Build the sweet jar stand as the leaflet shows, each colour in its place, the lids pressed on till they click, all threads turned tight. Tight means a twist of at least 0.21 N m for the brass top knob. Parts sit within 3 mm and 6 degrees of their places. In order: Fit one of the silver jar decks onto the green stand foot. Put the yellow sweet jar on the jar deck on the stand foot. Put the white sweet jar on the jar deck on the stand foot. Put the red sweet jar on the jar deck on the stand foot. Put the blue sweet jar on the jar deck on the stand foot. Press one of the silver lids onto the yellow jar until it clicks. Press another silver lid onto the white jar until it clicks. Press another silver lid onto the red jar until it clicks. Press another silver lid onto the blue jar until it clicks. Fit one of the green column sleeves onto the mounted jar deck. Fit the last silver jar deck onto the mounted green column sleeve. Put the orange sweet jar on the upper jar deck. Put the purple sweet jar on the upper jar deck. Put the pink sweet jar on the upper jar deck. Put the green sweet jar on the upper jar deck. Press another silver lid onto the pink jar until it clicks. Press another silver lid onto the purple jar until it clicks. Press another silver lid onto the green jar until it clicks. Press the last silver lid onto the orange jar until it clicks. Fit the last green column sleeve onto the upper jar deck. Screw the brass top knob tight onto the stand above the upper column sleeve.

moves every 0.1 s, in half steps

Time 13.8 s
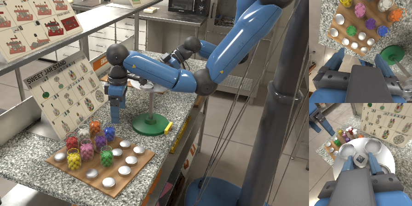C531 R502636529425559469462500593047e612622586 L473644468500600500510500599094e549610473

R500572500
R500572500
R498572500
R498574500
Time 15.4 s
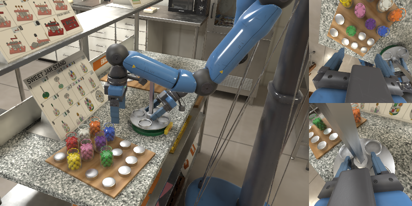C531 R502681529425558470463500593062e611622586 L473644468500600500510500599094e549610473

hold
hold
hold
hold
R514490507 L487500495501502506461
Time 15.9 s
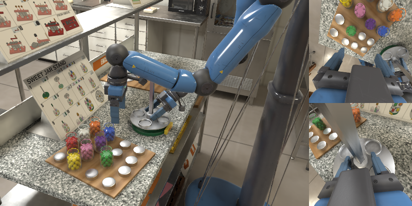C531 R502681529425558470463500593062e611622586 L473644468500600500510500599094e549610473

R527478512 L471500488501502514500
R537470520 L455498482503504522500
R540466530500502500500 L443498476504504528500
R529470547502506500500 L434498472503506532500
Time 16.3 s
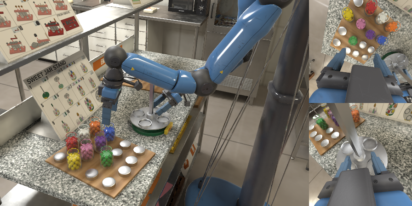C531 R509675533425559470463500593062e620621591 L464645464485599502513500599078e549609471

R514474562502512500500 L429498469504506534500
R498476580502516498500 L425498470506506536500
R486476593501520496500 L425496470506506536500
R479472597502522498500 L427496469506506536500
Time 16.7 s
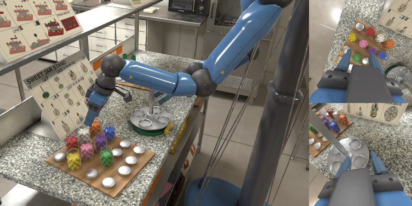C531 R510669550423561479474500597062e628620592 L448644458461592507518499598055e547608468

R478472599502524498500 L430496471506506534500
R476472600502526498500 L441496475505504530500
R476472600502524498500 L450494479504504526500
R475472598500524498500 L462496484504504519500
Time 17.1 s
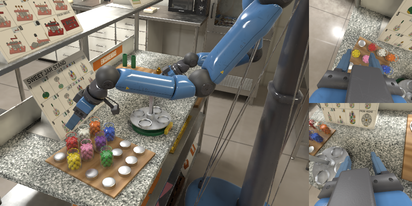C531 R505663572422562493491500600062e630620586 L434644452443581513522500598055e545606464

R476474594500524498500 L473498490503502514500
R480476583502520498500 L487498495502500508500
R483480570502518498500 L496498499
R488484554502514498500
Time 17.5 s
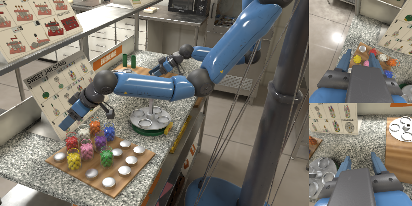C531 R500658590423564505506500600062e626621582 L430643451438577515523500597055e544605463

R492488539500510500500
R494492520500506500500
R497498507
hold
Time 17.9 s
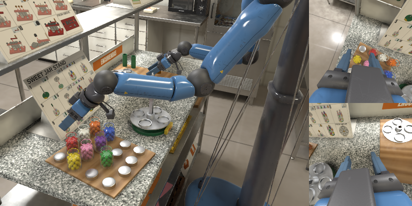C531 R499657596424564508511500599062e623621582 L430643451438577515523500597055e544605463

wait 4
L502498498
hold
hold
hold
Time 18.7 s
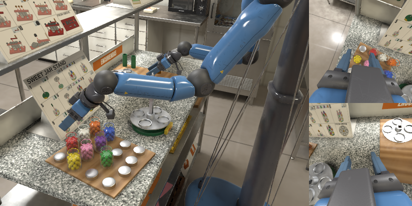C531 R499657595424564509511500599062e623621582 L430643450438577515523500597055e544605463

R502504500 L500504500
R502514500e502514500 L500514500e500516500
R500530500e500532500 L500528502e500534500
R500542500e500542500 L500542502e502542500
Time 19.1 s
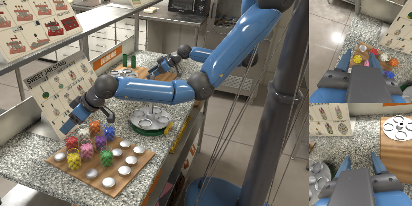C531 R499662595424564509511500599062e624624582 L431648451438577515523500597055e544609463

R498550500e500542500 L500552500e502542500
R500548500e500540500 L500550500e502542500
R500540500e500540500 L500540500e500540500
R502538500e500540500 L500536500e500540500
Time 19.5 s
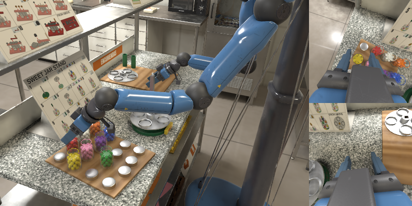C531 R499672595424564509511500599062e624634582 L430659451438577515523500597055e544618463

R500538500e500540500 L502536500e500540500
R500538500e500540500 L502538500e500540500
R500536500e500540500 L500538500e500540500
R500530500e500540500 L500530500e500540500
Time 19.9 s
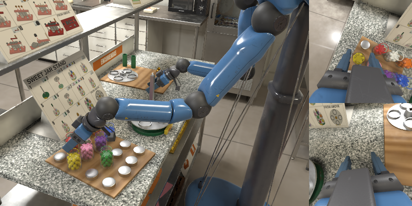C531 R499681595424564509511500599062e624642582 L431667450438577515523500597055e544627463

R500516500e500528500 L500514500e500526500
hold
hold
hold
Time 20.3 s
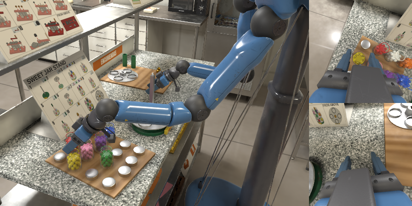C531 R499682595424564509511500599062e624646582 L431668450438577515523500597055e544630463

hold
L498516500
L498530500498502500500
L500532502
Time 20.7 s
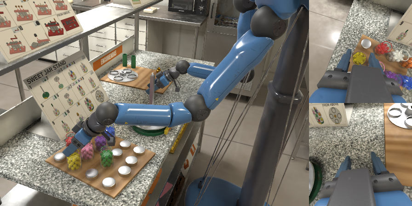C531 R499682595424564509511500599062e624646582 L430672451438577515523501597055e544630463

L500526502
L500514500
hold
hold
L500500500500500500460
